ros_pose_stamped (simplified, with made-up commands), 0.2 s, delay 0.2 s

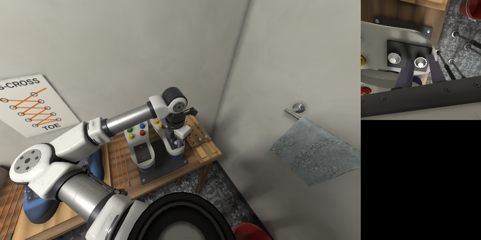R 569 26 174, 0 0 -100, -64 -77 0, 30. Base. Camera 251 2 640, 70 1 -72, 2 -100 0
pose: {position: {x: 0.5690, y: 0.0258, z: 0.1740}, orientation: {x: 0.940, y: -0.341, z: 0.001, w: 0.002}}
gripper: {position: 0.0299}
base: {forward: 0.0000, left: 0.0000, turn_left: 0.000}

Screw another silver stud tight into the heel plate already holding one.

pose: {position: {x: 0.5782, y: 0.0311, z: 0.1982}, orientation: {x: 0.983, y: -0.185, z: -0.002, w: 0.003}}
base: {forward: -0.0002, left: 0.0000, turn_left: 0.000}
